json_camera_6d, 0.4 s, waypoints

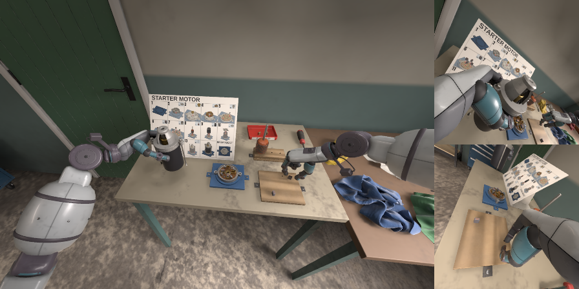R 320 127 685, 0 72 69, -84 -37 38, 12, tips 21 35 153, 23 81 155, 9 54 93. L -186 11 615, 95 26 16, -4 63 -78, 77, tips 13 -11 153, 32 -106 155, 8 -110 155. Base. Camera 610, 0 -73 -69
{"right": {"position": [0.320, 0.127, 0.685], "rotation": [-0.535, 0.583, -0.611, -0.845, -0.373, 0.385], "gripper": 0.012, "thumb": [0.021, 0.035, 0.153], "index": [0.023, 0.081, 0.155], "middle": [0.009, 0.054, 0.093]}, "left": {"position": [-0.186, 0.011, 0.615], "rotation": [0.302, -0.735, -0.607, -0.042, 0.626, -0.779], "gripper": 0.077, "thumb": [0.013, -0.011, 0.153], "index": [0.032, -0.106, 0.155], "middle": [0.008, -0.110, 0.155]}, "base": [0.000, 0.000, 0.000]}

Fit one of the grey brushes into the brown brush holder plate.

{"right": {"position": [0.321, 0.138, 0.694], "rotation": [-0.539, 0.580, -0.610, -0.842, -0.375, 0.388], "gripper": 0.012, "thumb": [0.021, 0.035, 0.153], "index": [0.023, 0.081, 0.155], "middle": [0.008, 0.054, 0.093]}, "left": {"position": [-0.186, 0.009, 0.611], "rotation": [0.304, -0.733, -0.608, -0.042, 0.628, -0.777], "gripper": 0.062, "thumb": [0.025, -0.057, 0.144], "index": [0.031, -0.082, 0.153], "middle": [0.008, -0.084, 0.150]}, "base": [0.000, 0.000, 0.000]}
